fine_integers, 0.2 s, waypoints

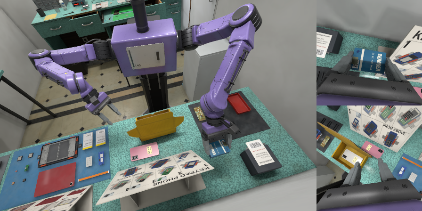R 461 -171 266, 33 45 -83, 77 -63 -3, 48. L 626 267 206, 56 10 -82, 19 -98 1, 84. Base. Camera 806 66 821, -57 -4 -82, 7 99 -10
46090,-17141,26615,-25048,-11760,-7417,4762,62580,26727,20561,-29400,-2811,-9176,8403,0,0,0

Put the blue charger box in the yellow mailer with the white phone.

47762,-14752,24615,-21531,-15517,-6944,4762,54110,20304,26561,-29311,-3051,-8959,7417,-1,-4,9
